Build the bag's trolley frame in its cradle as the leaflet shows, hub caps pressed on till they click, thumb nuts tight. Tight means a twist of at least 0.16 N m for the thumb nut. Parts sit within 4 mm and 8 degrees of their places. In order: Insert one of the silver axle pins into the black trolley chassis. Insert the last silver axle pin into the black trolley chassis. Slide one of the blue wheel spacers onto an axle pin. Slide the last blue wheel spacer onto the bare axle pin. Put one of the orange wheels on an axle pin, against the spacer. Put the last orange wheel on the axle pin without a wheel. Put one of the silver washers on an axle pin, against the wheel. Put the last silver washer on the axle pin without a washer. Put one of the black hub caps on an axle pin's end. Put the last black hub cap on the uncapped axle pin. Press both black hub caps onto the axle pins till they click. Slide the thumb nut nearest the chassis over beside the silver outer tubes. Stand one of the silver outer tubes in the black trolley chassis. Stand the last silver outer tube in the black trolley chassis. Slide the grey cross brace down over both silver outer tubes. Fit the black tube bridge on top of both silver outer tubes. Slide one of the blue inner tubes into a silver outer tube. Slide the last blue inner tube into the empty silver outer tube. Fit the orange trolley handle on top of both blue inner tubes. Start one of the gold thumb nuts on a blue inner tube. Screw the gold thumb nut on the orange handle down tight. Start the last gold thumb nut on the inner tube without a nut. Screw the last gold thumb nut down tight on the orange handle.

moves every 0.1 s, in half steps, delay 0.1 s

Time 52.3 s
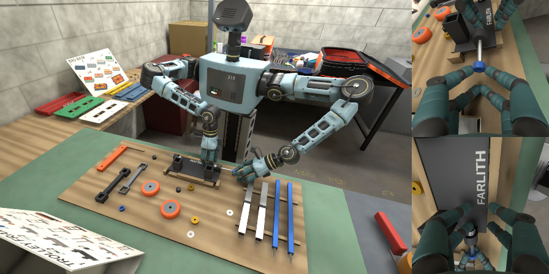C536 R508650412502599486531513594024t519480631i519520632m481520631r481480631e444572458 L537654396421560509530526592015t518513631i519483631m481493630r481506630e630566412

L488498508
L486498508
L486498508
L486498506
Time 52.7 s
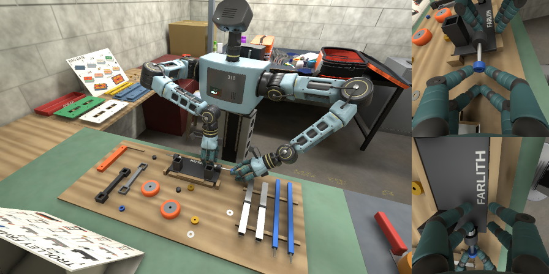C536 R508650412502599486531513594024t519480631i519520632m481520631r481480631e444572458 L535654397420560508529526592015t518513631i519483631m481493630r481506630e630567411

Rr500500501 L486498506
L486498506
L486498506
L486498508
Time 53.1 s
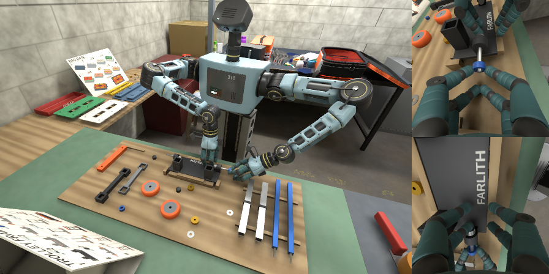C536 R508650412502599486531513594024t519480631i519520632m481520631r481480632e444572458 L533654398420560508529526592015t518514631i519483631m481493630r481506630e629568410

L486498508
L486498508
L486498506
Rr500501499 L486498506
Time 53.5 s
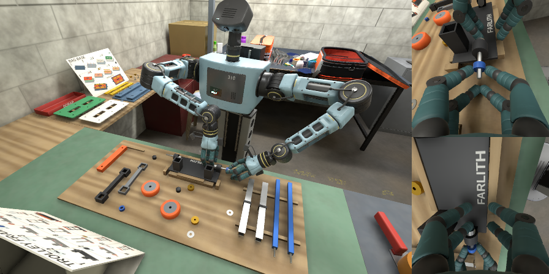C536 R508650412502599486531513594024t519480631i519520632m481520631r481480632e444572458 L531654399420560508529526592015t518514631i519483631m481493630r481506630e628569409

L486498506
L486498508
L486498508
L486498508
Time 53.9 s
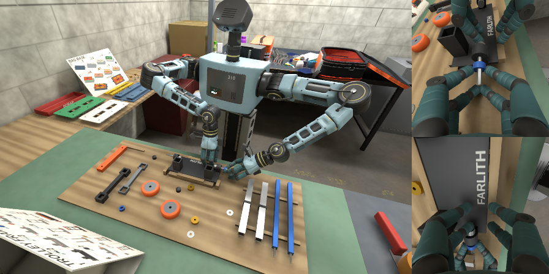C536 R508650412502599486531513594024t519480631i519520632m481520631r481480631e444572458 L528654400420560508529526592015t518514631i519483631m481493630r481506630e627569408

L488498506
Rr500499500 L492498504
hold
hold
